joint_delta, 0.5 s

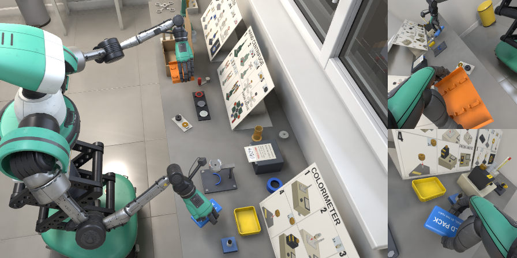R joints 29 29 -15 105 0 -96 73, 560 -322 827, 15 9 -99, 54 -84 1, 51, tips 15 14 124, 24 80 125, 7 80 125, -9 40 60, -21 40 55. L joints 64 42 -23 63 85 -106 -79, 556 341 926, 1 -1 -100, -2 100 -1, 96, tips 16 28 113, 21 -112 120, 4 -112 123, -12 -112 119, -28 -104 103. Torso joints 220. Base. Camera 450 -800 1933, 9 61 -78, 99 -15 -1

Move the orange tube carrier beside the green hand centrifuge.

R451567539633636517370485t501518497i500491499m500489498r499502497l500501497 L500500500499500500500500t497497501i500512504m500507501r500507502l500500499 B500500500
